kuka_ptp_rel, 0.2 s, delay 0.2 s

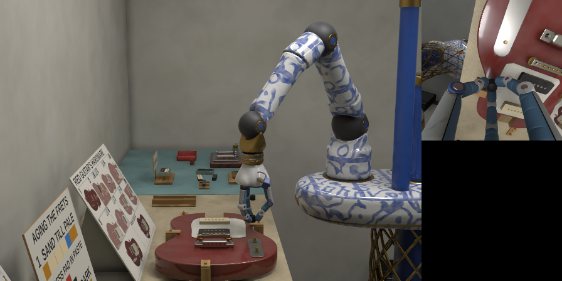R joints -54 32 -14 109 10 42 45, 383 297 97, -1 -1 -100, 98 -19 0, 14, tips 0 -14 146, 13 8 147, -14 8 147. Torso joints 591. Base. Camera 484 1850 600, 1 -98 -19, -100 -1 -1

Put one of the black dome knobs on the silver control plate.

PTP_REL {A1 -1.52, A2 4.41, A3 2.35, A4 -8.54, A5 -2.21, A6 3.65, A7 -3.25}
GRIP(0.0)
